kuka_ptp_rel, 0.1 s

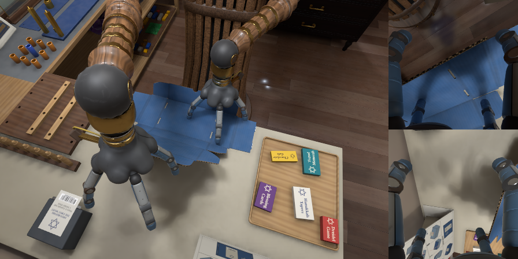R joints -11 32 -14 73 3 -90 -111, 791 -5 1021, 24 2 -97, -69 70 -16, 192, tips 0 -110 179, 109 -5 180, -9 102 181, -110 0 179. L joints -32 -17 5 105 -4 -81 -47, 417 119 818, 15 4 -99, -27 96 0, 195, tips 0 111 178, 110 0 179, 1 -110 179, -111 0 178. Torso joints 618. Base. Camera 879 185 1555, -45 -16 -88, -31 95 -2

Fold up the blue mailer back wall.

R: PTP_REL {A1 -0.12, A2 -1.38, A3 -0.05, A4 1.97, A5 0.61, A6 -2.46, A7 0.18}
R: GRIP(195.4)
R: SET_middle({middle_x 1.8, middle_y 1.4, middle_z -0.7})
L: GRIP(186.9)
L: SET_middle({middle_x -0.9, middle_y 0.2, middle_z 0.1})
